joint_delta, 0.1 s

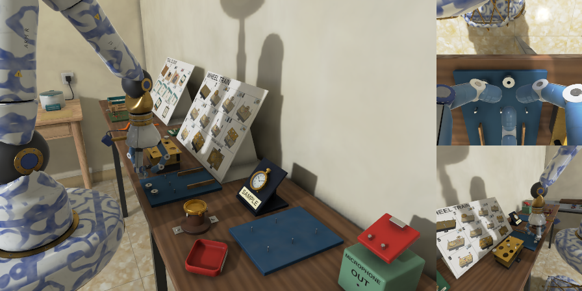R joints -33 8 -4 138 1 35 -33, 318 142 916, 0 0 -100, 50 87 0, 21, tips 0 -18 132, 16 9 132, -16 9 132. Torso joints 523. Base. Camera 189 -604 1303, 39 84 -38, 90 -43 -1

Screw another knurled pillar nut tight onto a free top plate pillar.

R501507500504500488501501t500500500i501500500m500500500 B500500500
